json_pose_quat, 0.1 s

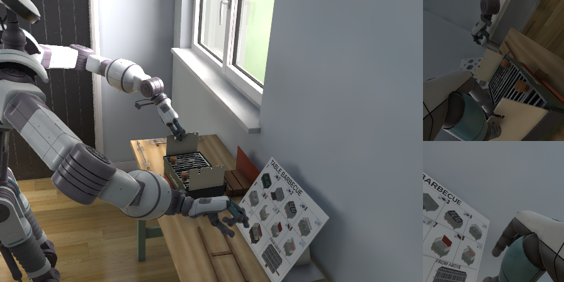R 647 -569 178, 59 -41 -70, 57 -40 72, 24, tips 21 27 153, 22 89 155, 8 54 93. L 668 68 223, 51 -9 -86, 2 100 -10, 0, tips 21 -49 153, 30 -66 155, 6 -68 154. Base. Camera 43 -1601 1053, 38 82 -43, 92 -39 7
{"right": {"position": [0.647, -0.569, 0.178], "rotation": [0.345, 0.817, 0.426, 0.179], "gripper": 0.024, "thumb": [0.021, 0.027, 0.153], "index": [0.022, 0.089, 0.155], "middle": [0.008, 0.054, 0.093]}, "left": {"position": [0.668, 0.068, 0.223], "rotation": [0.265, -0.004, 0.963, -0.049], "gripper": 0.000, "thumb": [0.021, -0.049, 0.153], "index": [0.030, -0.066, 0.155], "middle": [0.006, -0.068, 0.154]}, "base": [0.000, 0.000, 0.000]}

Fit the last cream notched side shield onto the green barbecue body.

{"right": {"thumb": [0.020, 0.027, 0.153], "index": [0.022, 0.089, 0.154], "middle": [0.008, 0.055, 0.092]}, "left": {"position": [0.668, 0.068, 0.217], "rotation": [0.265, -0.003, 0.963, -0.049], "thumb": [0.024, -0.074, 0.142], "index": [0.029, -0.051, 0.148], "middle": [0.007, -0.061, 0.151]}}
